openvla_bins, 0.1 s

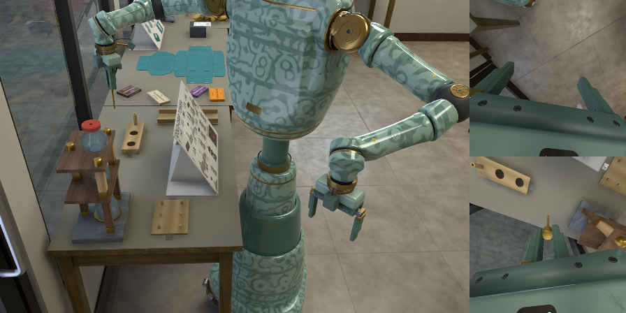R -429 -250 1517, -3 82 58, 61 47 -63, 16. L 245 168 1093, -3 82 58, 74 40 -53, 110. Base. Camera 1051, 3 -82 -58

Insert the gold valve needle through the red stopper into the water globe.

128 130 114 128 140 136 0 128 128 128 128 128 128 255 128 128 128
